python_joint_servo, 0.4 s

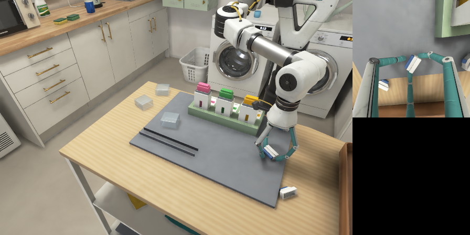R joints 85 4 -94 71 84 -84 -79, 642 95 23, 0 0 -100, -84 54 0, 45, tips 0 -24 198, 29 11 199, -29 12 199. Torso joints 358. Base. Camera 1221 122 601, -63 -45 -64, -56 83 -3
arm.servo_j([1.482, 0.066, -1.635, 1.245, 1.470, -1.458, -1.377])
arm.gripper.move(0.045)
arm.move_thumb(0.000, -0.024, 0.198)
arm.move_index(0.029, 0.011, 0.199)
arm.move_middle(-0.029, 0.012, 0.199)
torso.move(0.358)
base.move(0.000, 0.000, 0.000)

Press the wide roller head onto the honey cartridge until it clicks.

arm.servo_j([1.478, 0.067, -1.637, 1.280, 1.464, -1.459, -1.343])
arm.gripper.move(0.023)
arm.move_thumb(0.000, -0.010, 0.194)
arm.move_index(0.000, 0.000, 0.190)
arm.move_middle(0.000, 0.001, 0.190)
